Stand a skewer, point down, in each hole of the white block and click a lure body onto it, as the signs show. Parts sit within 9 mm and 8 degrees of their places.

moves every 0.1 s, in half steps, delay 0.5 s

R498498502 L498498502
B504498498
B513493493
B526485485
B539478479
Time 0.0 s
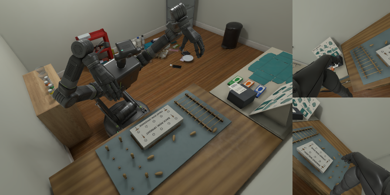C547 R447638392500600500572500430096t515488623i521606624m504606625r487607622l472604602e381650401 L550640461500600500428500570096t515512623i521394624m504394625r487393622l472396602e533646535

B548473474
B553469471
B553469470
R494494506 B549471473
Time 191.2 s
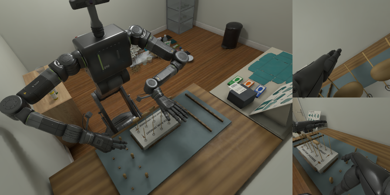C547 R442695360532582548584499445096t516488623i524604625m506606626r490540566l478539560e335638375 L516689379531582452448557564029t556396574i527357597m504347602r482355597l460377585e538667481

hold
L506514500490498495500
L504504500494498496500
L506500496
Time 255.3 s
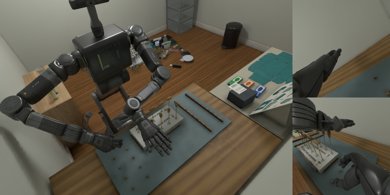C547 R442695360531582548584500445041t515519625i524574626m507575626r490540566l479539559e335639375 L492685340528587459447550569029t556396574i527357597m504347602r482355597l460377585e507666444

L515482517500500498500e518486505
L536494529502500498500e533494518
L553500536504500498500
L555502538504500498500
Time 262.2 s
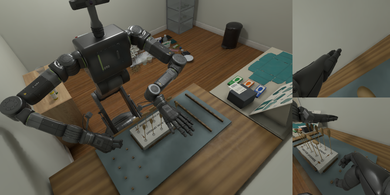C547 R442696359531582548584500445041t515519625i524574626m507575626r490540566l479539559e335639375 L521682361531586460449551569029t556396574i527357597m504347602r482355597l460377585e534660467

L502510504498500498500
L506514504496498496500
L508524503494498496500
L508532501492498495500
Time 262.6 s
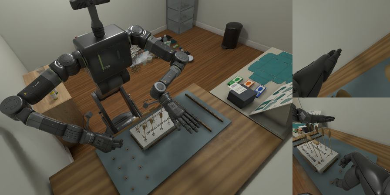C547 R442696359531582548584500445041t515519625i524574626m507575626r490540566l479539559e335639375 L526685364531586460449550570029t556396574i527357597m504347602r482355597l460377585e536661470

L508534501
hold
hold
hold
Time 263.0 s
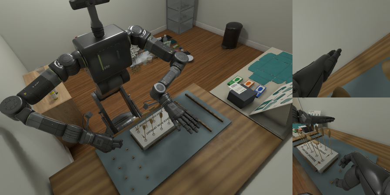C547 R442695360531582548584500445041t515519625i524574626m507575626r490540566l479539559e335639375 L526685364532586459449551569029t556396574i527357597m504347602r482355597l460377585e536661471

hold
L504516502490500495500
L500506504494500496500
L500500504494500496500
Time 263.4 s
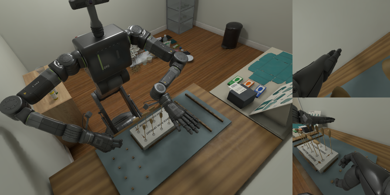C547 R442696360531582548584500445041t515519625i524574626m507575626r490540566l479539559e335639375 L526686364531587461448550570029t556396574i527357597m504347602r482355597l460377585e536661470

L497498508
L495498510
L493498513
L495494508498500498500
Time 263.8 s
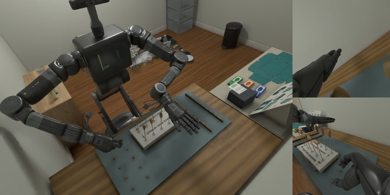C547 R442696360531582548584500445041t515519625i524574626m507575626r490540566l479539559e335639375 L526686364530588463448548571029t556396574i527357597m504347602r482355597l460377585e536661470

L498490504
L500484502e504486498
L504480506
L523484516
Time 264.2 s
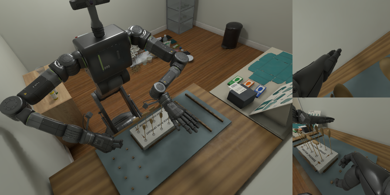C547 R442696359531582548584500445041t515519625i524574626m507575626r490540566l479539559e335639375 L525686365531587461449550570029t556396574i527357597m504347602r482355597l460377585e536662471

L544492529498500500500
L559498538
L555500538498500500500
L534506524
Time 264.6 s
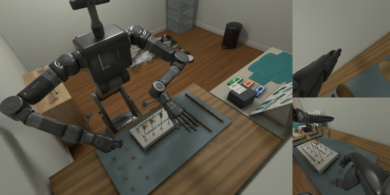C547 R442696359531582548584500445041t515519625i524574626m507575626r490540566l479539559e335639375 L525683366531587461449550570029t556396574i527357597m504347602r482355597l460377585e537660471

L513512511
L502512502
L502508502498500498500
L502508502
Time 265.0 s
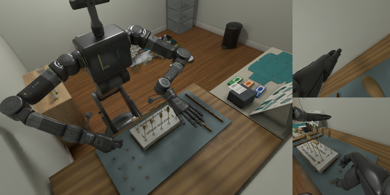C547 R442696359531582548584500445041t515519625i524574626m507575626r490540566l479539559e335639375 L535683372531586460449551569029t556396574i527357597m504347602r482355597l460377585e542659480

L504514504496500498500e500504504
L506524504494498496500
L508534501490498495500
L508536501
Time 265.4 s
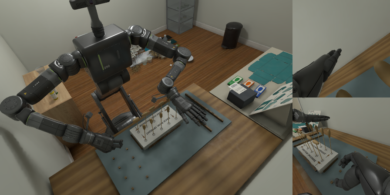C547 R442696359531582548584500445041t515519625i524574626m507575626r490540566l479539559e335639375 L536685373532586459449551569029t556396574i527357597m504347602r482355597l460377585e542660482

L508536501492500495500
hold
hold
hold
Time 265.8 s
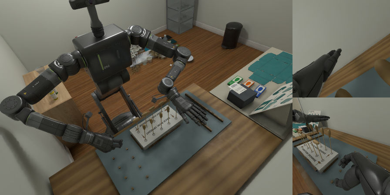C547 R442695360531582548584500445041t515519625i524574626m507575626r490540566l479539559e335639375 L537685373532585459449553568029t556396574i527357597m504347602r482355597l460377585e542660482

L504518502490498495500
L500502502494500496500
L500494500494500496500
L500484500494500496500
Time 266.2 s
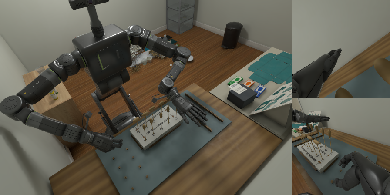C547 R442695360531582548584500445041t515519625i524574626m507575626r490540566l479539559e335639375 L537685373531586460449550570029t556396574i527357597m504347602r482355597l460377585e542660482

L498478502
L498474506496502498500
L497464516500506498500
L494454527504514498500e522464524
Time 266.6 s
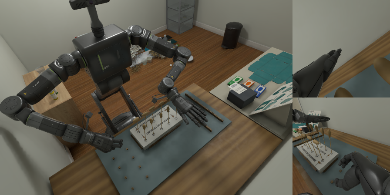C547 R442696359531582548584500445041t515519625i524574626m507575626r490540566l479539559e335639375 L537686373531587462449549570029t556396574i527357597m504347602r482355597l460377585e542660482

L489442543510524497500
L488438555514530497500
L487432561516534497500
L485432561516534497500
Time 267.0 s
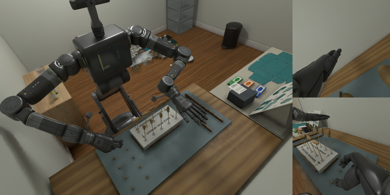C547 R442696359531582548584500445041t515519625i524574626m507575626r490540566l479539559e335639375 L536681374531586460450551570029t556396574i527357597m504347602r482355597l460377585e543658483

L485432561516534497500
L484434559516536497500
L484434559516536497500
L484436559514534497500
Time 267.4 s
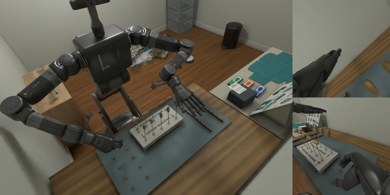C547 R442696359531582548584500445041t515519625i524574626m507575626r490540566l479539559e335639375 L534669383526589462466545583029t556396574i527357597m504347602r482355597l460377585e549648492

L488446549512528497500
L491460535510520499500e502468528
L494476523508512499500
L497486512504506500500
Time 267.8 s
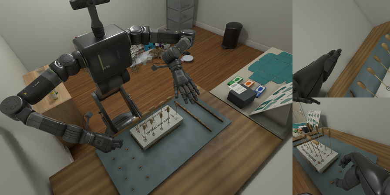C547 R442696359531582548584500445041t515519625i524574626m507575626r490540566l479539559e335639375 L530656395520592466489536593029t556396574i527357597m504347602r482355597l460377585e552637504

hold
hold
hold
hold
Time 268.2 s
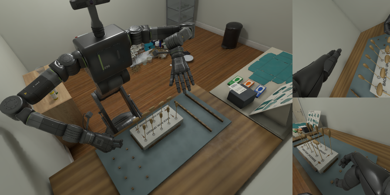C547 R442696360531582548584500445041t515519625i524574626m507575626r490540566l479539559e335639375 L528648403516594470504530595029t556396574i527357597m504347602r482355597l460377585e553630510

hold
L500500500
hold
hold
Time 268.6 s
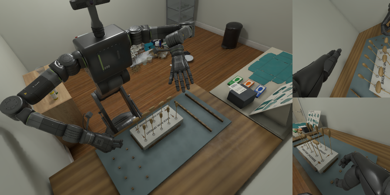C547 R442696359531582548584500445041t515519625i524574626m507575626r490540566l479539559e335639375 L528647403516594470505529595029t556396574i527357597m504347602r482355597l460377585e553630510

hold
hold
hold
hold
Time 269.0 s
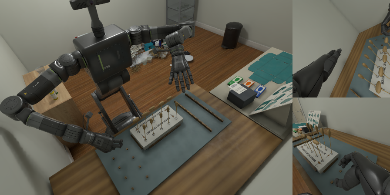C547 R442696359531582548584500445041t515519625i524574626m507575626r490540566l479539559e335639375 L528647403516594470505529595029t556396574i527357597m504347602r482355597l460377585e553630510

hold
hold
hold
hold
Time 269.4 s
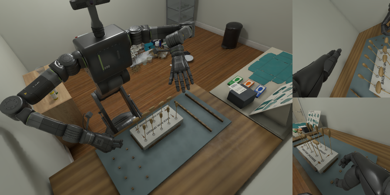C547 R442696359531582548584500445041t515519625i524574626m507575626r490540566l479539559e335639375 L528647403516594470505529595029t556396574i527357597m504347602r482355597l460377585e553630510

done
